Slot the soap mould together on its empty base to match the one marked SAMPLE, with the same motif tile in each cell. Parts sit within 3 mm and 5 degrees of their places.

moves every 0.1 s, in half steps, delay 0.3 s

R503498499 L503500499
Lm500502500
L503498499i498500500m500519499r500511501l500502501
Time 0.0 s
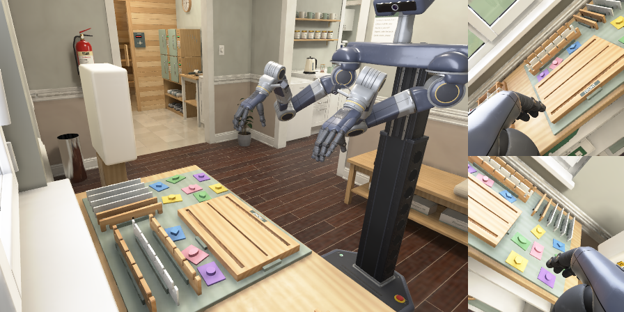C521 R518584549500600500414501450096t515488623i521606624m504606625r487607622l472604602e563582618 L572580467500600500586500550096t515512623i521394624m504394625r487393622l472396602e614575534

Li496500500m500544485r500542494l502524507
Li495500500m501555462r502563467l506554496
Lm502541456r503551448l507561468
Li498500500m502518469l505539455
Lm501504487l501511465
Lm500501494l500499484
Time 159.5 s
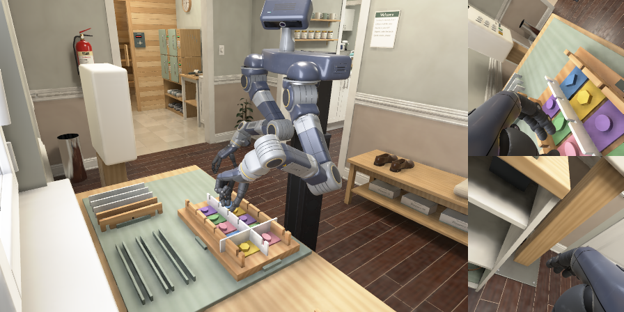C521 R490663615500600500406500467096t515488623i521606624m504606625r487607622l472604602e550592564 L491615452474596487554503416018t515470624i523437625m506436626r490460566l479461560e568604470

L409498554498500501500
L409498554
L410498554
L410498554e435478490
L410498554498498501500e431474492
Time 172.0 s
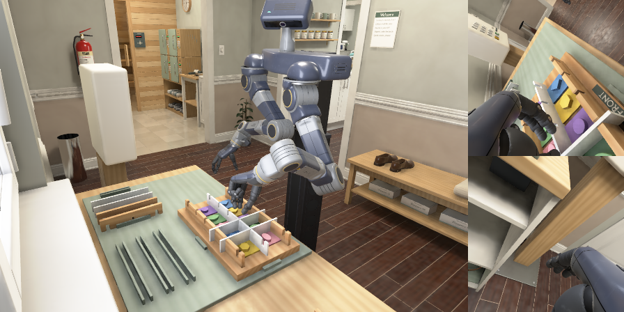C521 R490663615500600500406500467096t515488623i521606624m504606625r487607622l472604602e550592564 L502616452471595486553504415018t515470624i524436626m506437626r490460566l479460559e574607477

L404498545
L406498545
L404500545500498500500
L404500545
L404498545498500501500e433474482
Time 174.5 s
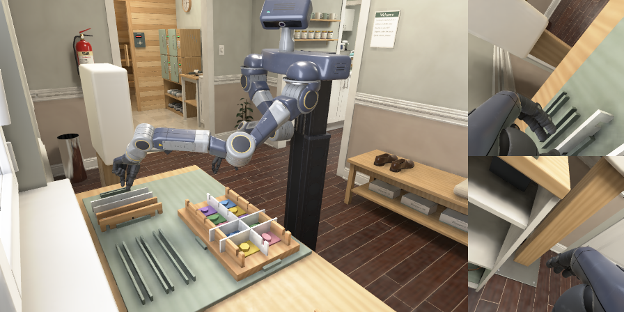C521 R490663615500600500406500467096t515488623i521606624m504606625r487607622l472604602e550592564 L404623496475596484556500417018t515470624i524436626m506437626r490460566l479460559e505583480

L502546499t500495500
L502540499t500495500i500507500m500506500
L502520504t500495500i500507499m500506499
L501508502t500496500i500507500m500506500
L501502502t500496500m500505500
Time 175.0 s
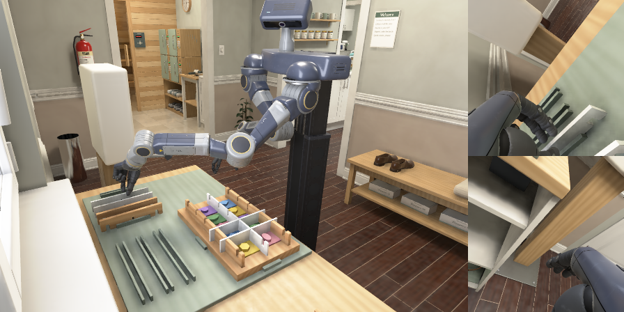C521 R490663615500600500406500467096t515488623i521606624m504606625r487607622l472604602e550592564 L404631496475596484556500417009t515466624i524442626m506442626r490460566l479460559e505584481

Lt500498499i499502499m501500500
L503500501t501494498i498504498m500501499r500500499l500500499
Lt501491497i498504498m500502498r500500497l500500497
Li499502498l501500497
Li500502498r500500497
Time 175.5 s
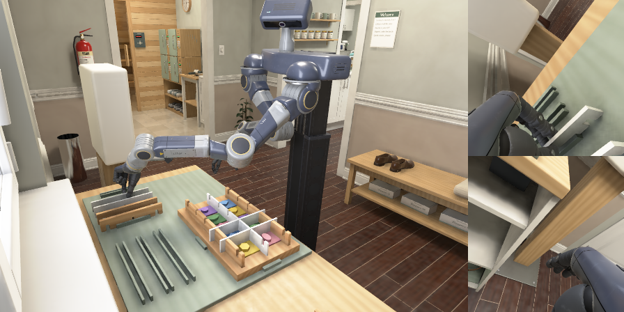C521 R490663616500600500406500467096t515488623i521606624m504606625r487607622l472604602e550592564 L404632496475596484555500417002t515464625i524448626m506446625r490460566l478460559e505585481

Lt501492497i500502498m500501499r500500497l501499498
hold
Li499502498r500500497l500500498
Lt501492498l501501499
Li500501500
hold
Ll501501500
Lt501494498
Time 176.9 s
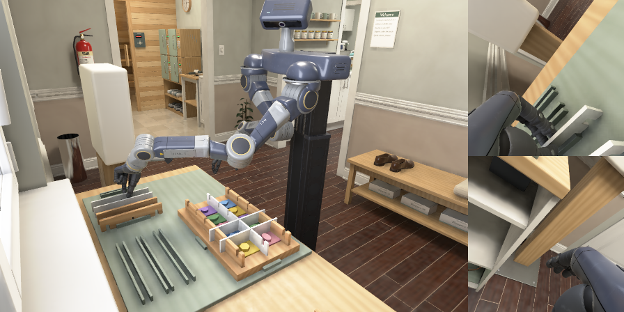C521 R490663615500600500406500467096t515488623i521606624m504606625r487607622l472604602e550592564 L404632496475596484556500417002t515463624i524446626m506446625r491460559l480461554e505585481

L501466502
L503438501
L506420499
L521424496
L539440489
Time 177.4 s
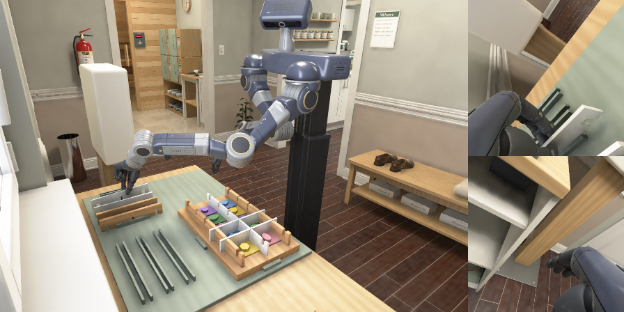C521 R490663615500600500406500467096t515488623i521606624m504606625r487607622l472604602e550592564 L404625496475596484556500417002t515463624i524447626m506446625r491460559l480461554e505583480

L565462479e548514458
L586482471500500500500e567530455
L596492468e578538463
L600498468500500500500e581540471
L602500467
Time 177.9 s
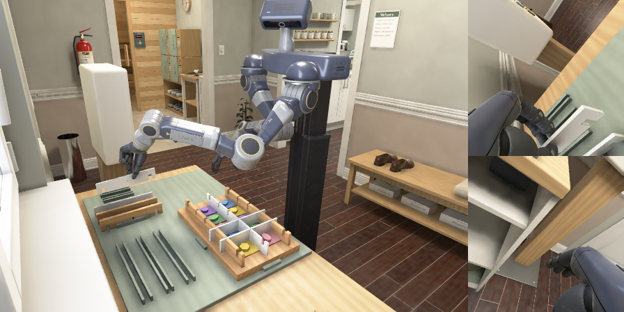C521 R490663616500600500406500467096t515488623i521606624m504606625r487607622l472604602e550593564 L417611491475595483556500417002t515463624i524447626m506446625r491460559l480461554e515584470

L602500467
L601500465500502500500
L601502465
L602500467499500498500
L600500468499500498500e578524508
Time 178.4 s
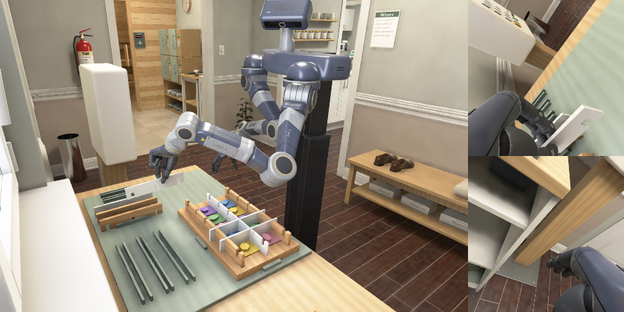C521 R490663615500600500406500467096t515488623i521606624m504606625r487607622l472604602e550593564 L445611481474595483556501417002t515463624i524447626m506446625r491460559l480461554e538596465

L600500468e576520514
L602500467e572522522
L602500467e567522527
L599500466e563520529
L598502467500502500500e557516530
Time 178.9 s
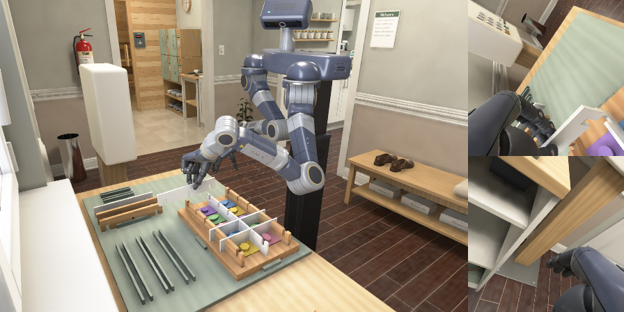C521 R490663615500600500406500467096t515488623i521606624m504606625r487607622l472604602e550592564 L473611471473595483556501417002t515463624i524447626m506446625r491460559l480461554e560603469

L592506470e552514532
L572512478499500498500
L547516486
L523510493
L506502499
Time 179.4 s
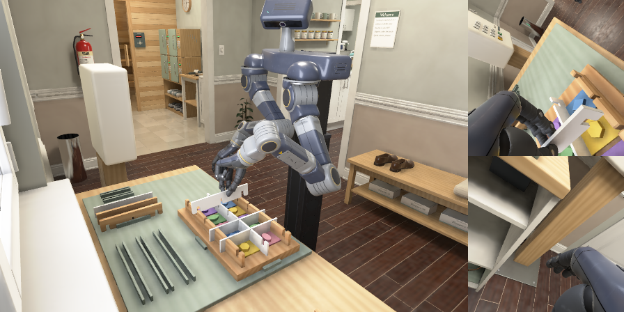C521 R490663615500600500406500467096t515488623i521606624m504606625r487607622l472604602e550592564 L498612462473595482556500417002t515463624i524447626m506446625r491460559l480461554e575608478

L501500502
hold
hold
L502504504501498506500
L503512505502496513500
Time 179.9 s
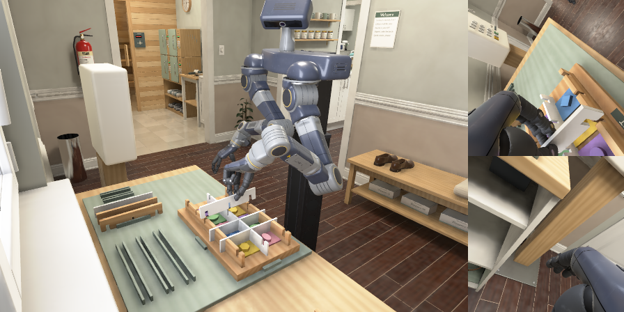C521 R490663615500600500406500467096t515488623i521606624m504606625r487607622l472604602e549592564 L501614461474595482555500417002t515463624i524447626m506446625r491460559l480461554e576609480

L502512504
L501512502
L499516503
L500518504
L502516504
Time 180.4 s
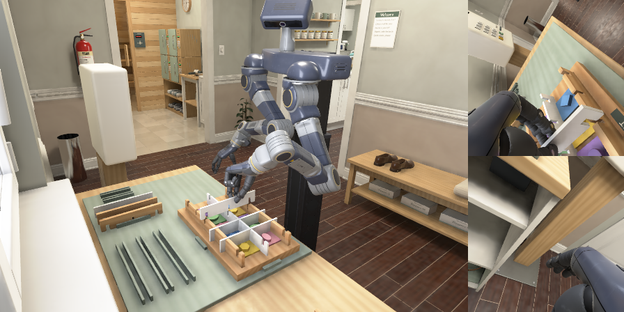C521 R490663615500600500406500467096t515488623i521606624m504606625r487607622l472604602e550592564 L501617461469593483557504418002t515463624i524447626m506446625r491460559l480461554e576612485

L504512503
L502510504
L501510502
L501512502
L502514504
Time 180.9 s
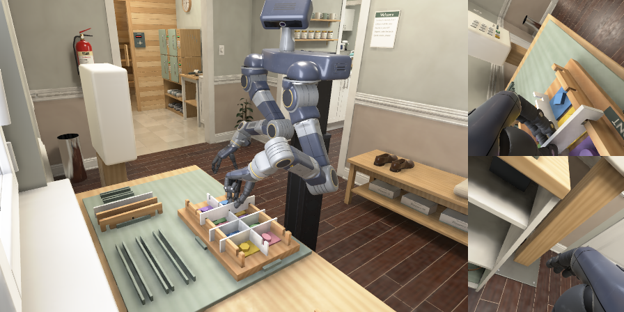C521 R490663615500600500406500467096t515488623i521606624m504606625r487607622l472604602e550592564 L501621461469593483557504418002t515463624i524447626m506446625r491460559l480461554e576614489

L501512502
L501510502
L501510502
L502508504
L502504504
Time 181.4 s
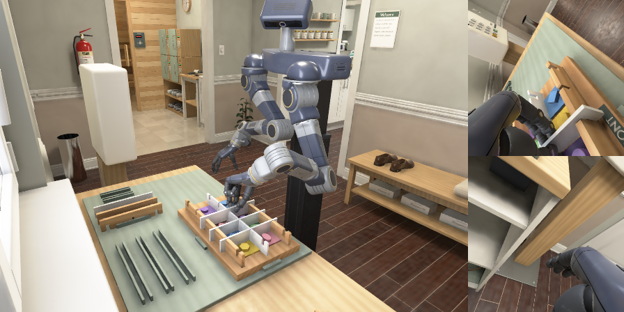C521 R490663615500600500406500467096t515488623i521606624m504606625r487607622l472604602e550592564 L501625461469593483557504418002t515463624i524447626m506446625r491460559l480461554e576615491

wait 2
Lt501497499i500502499m500501499
Lt501500500i500501500m500501500
Lt500501500i500498500m500498500
Lt500503500i500497500m500497500
Lt500504500i500496500m500496500
Lt500507500i500490500m500493500r500500502l500500501
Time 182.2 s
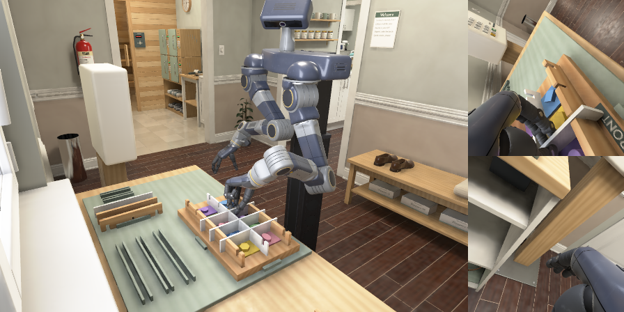C521 R490663615500600500406500467096t515488623i521606624m504606625r487607622l472604602e550592564 L501627461469593483557504418003t515464624i524446626m506445625r491460559l480461554e575616492

Lt500504500i499492499r500500503l499500503
Li499495499r500500504
Lr499499503
Lr499499503l500500502
Lr500500502
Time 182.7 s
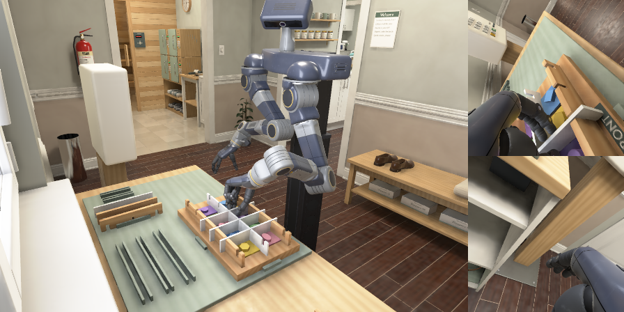C521 R490663615500600500406500467096t515488623i521606624m504606625r487607622l472604602e550592564 L501627461469593483557504418018t515470624i524436625m506437625r491460562l479461556e575616492

Lr500500502l500500502
L501494502
L501490502
L499480503
L497462504
L482452509e501482462
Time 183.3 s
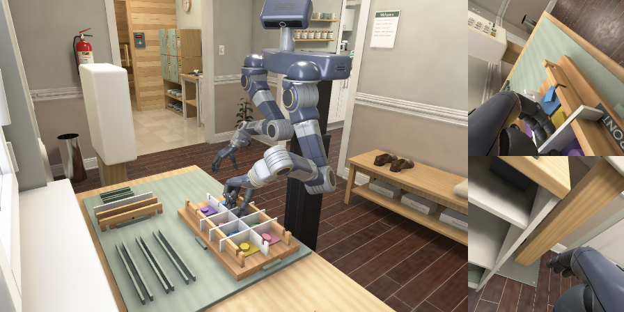C521 R490663615500600500406500467096t515488623i521606624m504606625r487607622l472604602e550592564 L501626461469593483557504418018t515470624i523436625m506437625r490460566l478461559e576615491

L456456515e489478452
L430470521e471480452
L411484527e457480454
L399494530499500498500
L395498532
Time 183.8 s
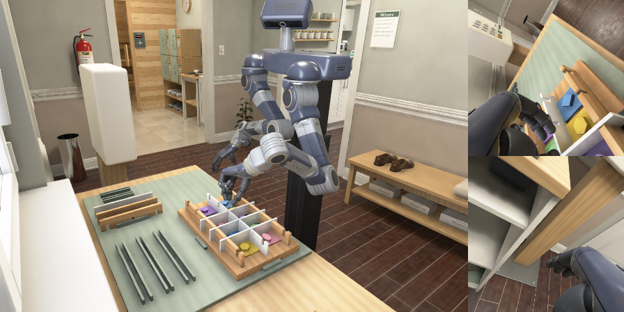C521 R490663615500600500406500467096t515488623i521606624m504606625r487607622l472604602e550592564 L494616463469594483557504418018t515470624i523436625m506437625r490460566l478461559e572610480

L395500532499500498500
L397498531
L397498531500500500500
L395498532500500500500
L395500532499500498500e415460482
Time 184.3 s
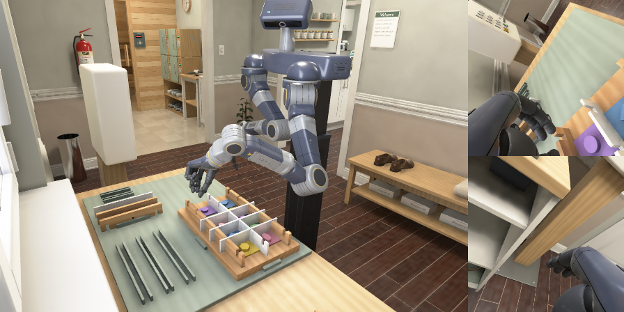C521 R490663615500600500406500467096t515488623i521606624m504606625r487607622l472604602e550592564 L465615471472594483556502418018t515470624i523436625m506437625r490460566l478461559e554603469

L396500529499502498500e414456489
L396500529e412458503
L397500531500500500500e411456513
L401508529
L406518527500500500500
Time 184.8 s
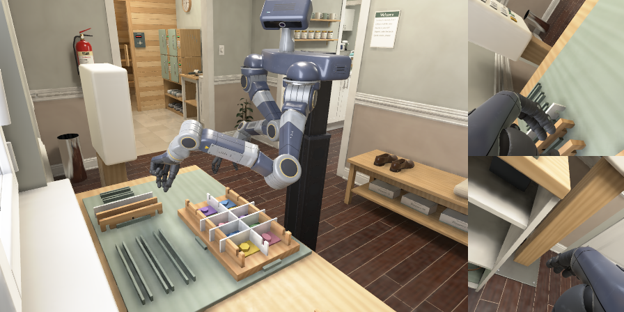C521 R490663615500600500406500467096t515488623i521606624m504606625r487607622l472604602e550592564 L436615479474595484556501417018t515470624i523436625m506437625r490460566l478461559e530592466

L428528522
L458538514498500501500
L482534504498500501500
hold
hold
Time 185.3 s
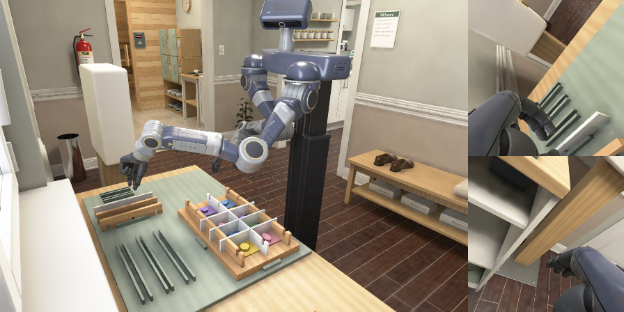C521 R490663615500600500406500467096t515488623i521606624m504606625r487607622l472604602e550592564 L412620487476596484556500417018t515470624i523436625m506437625r490460566l478461559e511584474

hold
hold
L500528500t500496500i500504500m500504500
L500552500
L501542502i500504500m500504500
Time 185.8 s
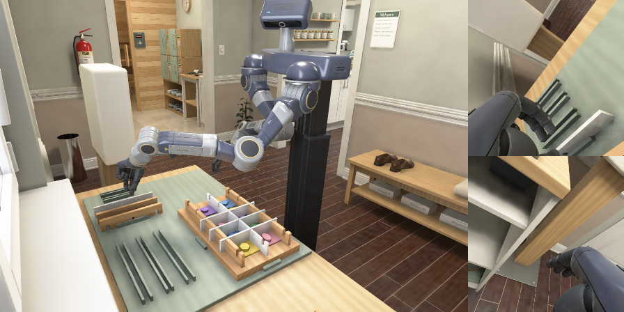C521 R490663615500600500406500467096t515488623i521606624m504606625r487607622l472604602e550592564 L410623487475596484556500417018t515470624i523436625m506437625r490460566l478461559e511584474

L501520502t500497500i500504500m500504500
L503508501t500497500i500504500m500504500
Lt500497500i500504500m500504500
L501500502t500496500i500505500m500504500
Lt500496500i500505500m500504500
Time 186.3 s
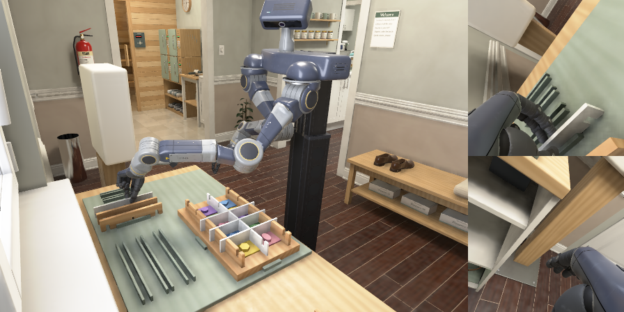C521 R490663615500600500406500467096t515488623i521606624m504606625r487607622l472604602e550592564 L410632486475596484556500417008t515465624i523442625m506443625r490460566l478461559e511587477

Lt500501500m500499500
Lt501496498i500501499m500501499
Lt501492497i499502498m499502498r500500497l501499498
hold
Li499503499m500503499r500500497l501499497
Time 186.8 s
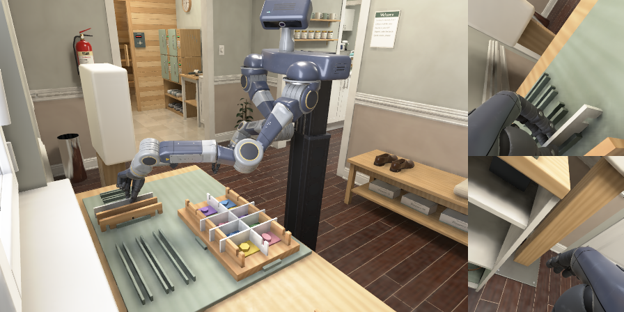C521 R490663615500600500406500467096t515488623i521606624m504606625r487607622l472604602e550592564 L410632486475595484556500417003t515464625i524447626m507446625r490460566l478461559e511587477

Lr500500497
Ll501501499
hold
hold
Ll501501499
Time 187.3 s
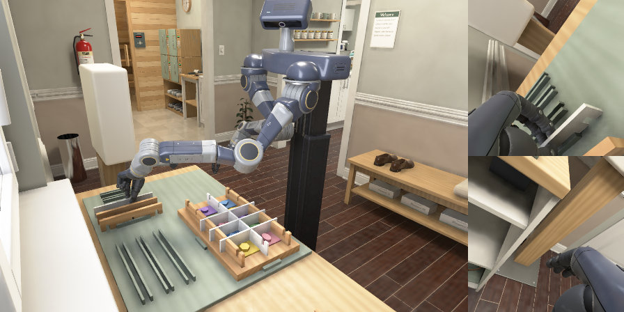C521 R490663615500600500406500467096t515488623i521606624m504606625r487607622l472604602e550592564 L410632486475595484556500417002t515462624i524446625m507446625r490460562l479460556e511587477

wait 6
L503484501
L503466501
L503440501
L505422502e496470479
L518424500
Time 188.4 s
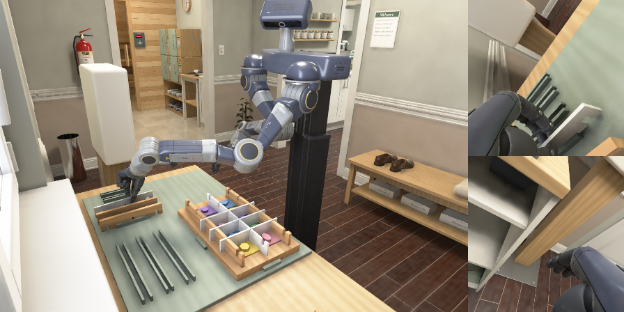C521 R490663615500600500406500467096t515488623i521606624m504606625r487607622l472604602e550592564 L410629486475595484556500417002t515462624i524446625m507446625r490460561l480462555e511586476

L534440496
L556458492
L580476489
L594490487500500500500
L600496486e581538480
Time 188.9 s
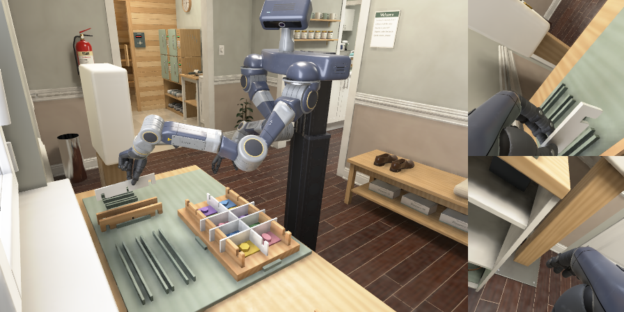C521 R490663615500600500406500467096t515488623i521606624m504606625r487607622l472604602e550592564 L417612485475595483556500417002t515462624i524446625m507446625r490460561l480462555e515584469

L601500488500500500500e582536486
L601502488e581538496
L601502488e580538503
L602500485499502498500
L602500485
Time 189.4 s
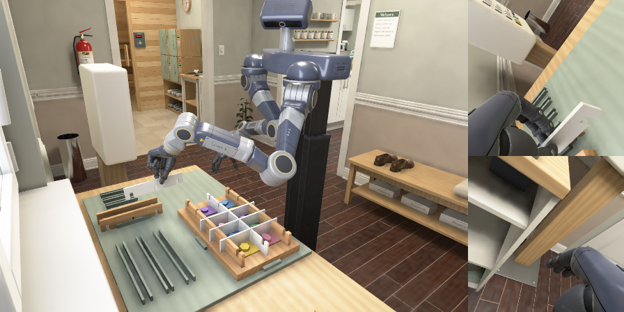C521 R490663615500600500406500467096t515488623i521606624m504606625r487607622l472604602e550592564 L444611481474595483556501417002t515462624i524446625m507446625r490460561l480462555e538595465

L601500488500500500500
L601500488
L601500488e569526531
L597504488499502498500e564522535
L588508488e554522540
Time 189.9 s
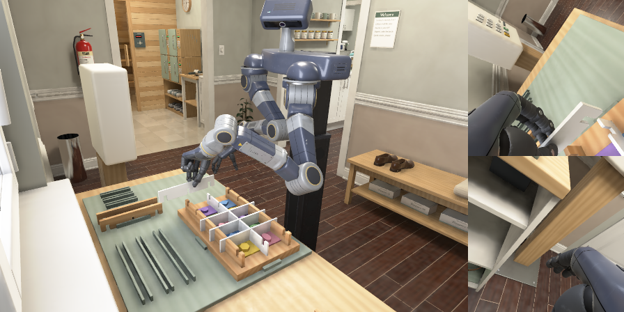C521 R490663615500600500406500467096t515488623i521606624m504606625r487607622l472604602e550592564 L473611476473595483556501417002t515462624i524446625m507446625r490460561l480462555e559605471

L564514493e538520537
L538518496
L518512500
hold
L501498502
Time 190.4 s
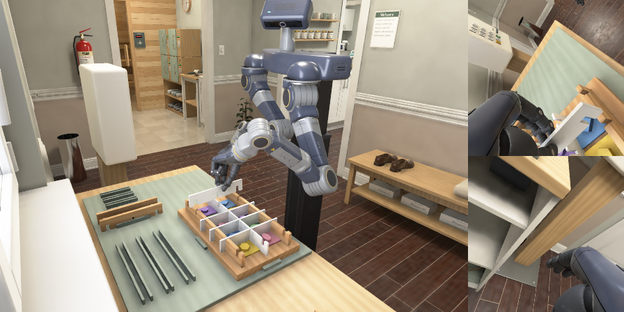C521 R490663615500600500406500467096t515488623i521606624m504606625r487607622l472604602e550592564 L493614473473595483555500417002t515462624i524446625m507446625r490460561l480462555e572611481

hold
L501500502
L501506502503502505500
L502510504505502511500
L502512504
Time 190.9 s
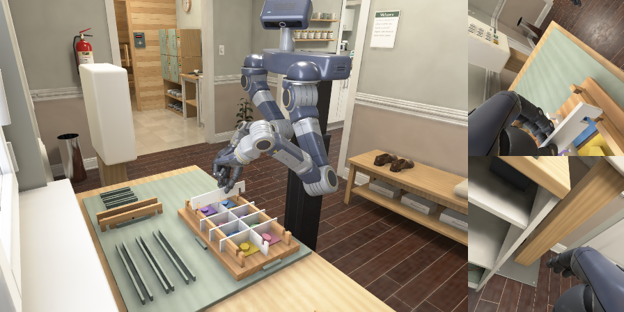C521 R490663615500600500406500467096t515488623i521606624m504606625r487607622l472604602e550592564 L493614473474595483555500417002t515462624i524446625m507446625r490460561l480462555e572611481

L502512504501502502500
L501514502
L501516502
L501516502
L502514504
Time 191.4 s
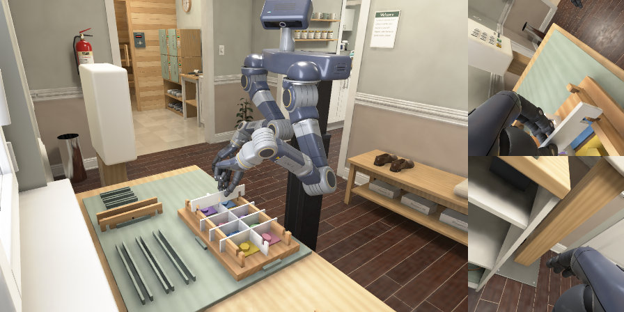C521 R490663615500600500406500467096t515488623i521606624m504606625r487607622l472604602e550592564 L493618473469594486553505416002t515462624i524446625m507446625r490460561l480462555e573614486

L502512504
L501510502
L501512502
L502512504
L502512504
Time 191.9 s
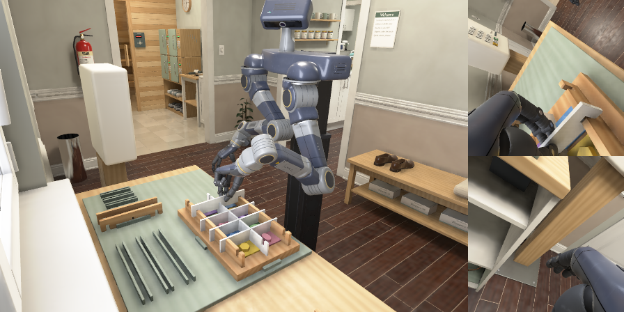C521 R490663615500600500406500467096t515488623i521606624m504606625r487607622l472604602e550592564 L493622473469594486554505416002t515462624i524446625m507446625r490460561l480462555e573615490

L501512502
L501510502
L501508502
hold
hold
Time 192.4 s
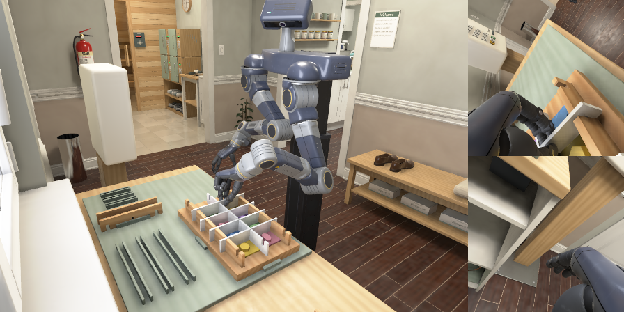C521 R490663615500600500406500467096t515488623i521606624m504606625r487607622l472604602e550592564 L493626473469594486554505416002t515462624i524446625m507446625r490460561l480462555e573617493

hold
Lt500497499i500502499m500502499
Lt500499500i500501500m500501500
L502500504t500502500i500498500m500498500
Lt500503500i500497500m500497500
Lt500504500i500496500m500496500
L501498502t500508500i500491500m500491500r500500501l500500501
Lt500506500i500492500m500492500r500500502l500500502
Lt500505500i500494500
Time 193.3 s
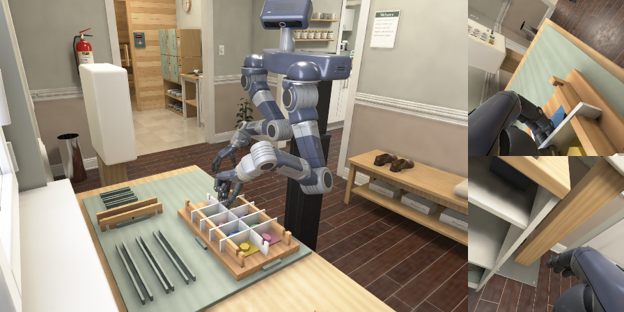C521 R490663615500600500406500467096t515488623i521606624m504606625r487607622l472604602e550592564 L493627473469594486554505416006t515465624i524443625m507443625r490460561l480462555e573617493

Lr500500502l500500502
Li500499500r500500502
Lr500500502
Lr500500502l500500501
L501494502
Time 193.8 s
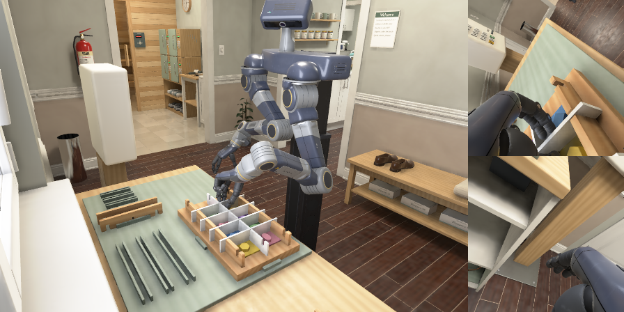C521 R490663615500600500406500467096t515488623i521606624m504606625r487607622l472604602e550592564 L493627473469594486554505416023t515472624i524434625m507435625r490460564l479462558e573617493

L501490502l500499501
L501480502
L497462504l500499501
L485454505
L462458505
L437470504e471470438
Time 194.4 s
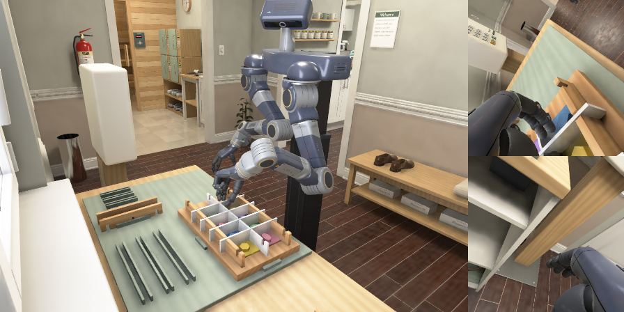C521 R490663615500600500406500467096t515488623i521606624m504606625r487607622l472604602e550592564 L492622473469594486554505416023t515472624i524434625m507435625r490460565l479461559e573615489

L414484507499498498500e455466437
L402494509e441466444
L397496509
L397498509499500498500
L397498509
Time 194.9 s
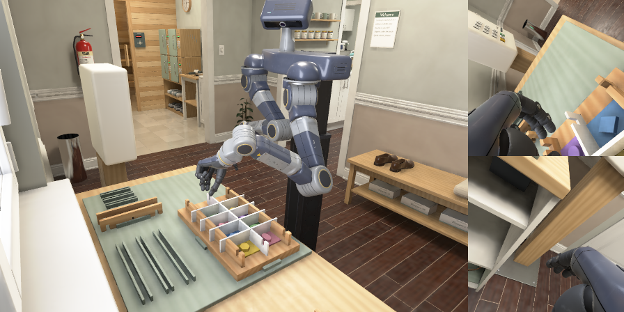C521 R490663615500600500406500467096t515488623i521606624m504606625r487607622l472604602e550592564 L473616474471595485554504416023t515472624i524434625m507435625r490460566l479461560e562607473

L399498508497498499500
L399498508
L397500509
L398502506499500498500e415452500
L402508506e418452505
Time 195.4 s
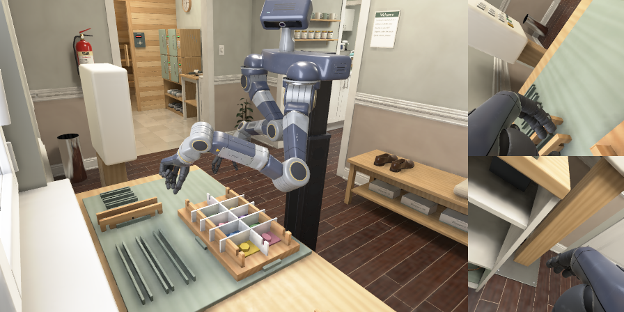C521 R490663615500600500406500467096t515488623i521606624m504606625r487607622l472604602e550592564 L444615476474595485555502416023t515472624i524434625m507435625r490460566l479461560e539596465

L410518507498498501500e424462518
L431528505498498501500
L462536504
L485532501498500501500
L497516499
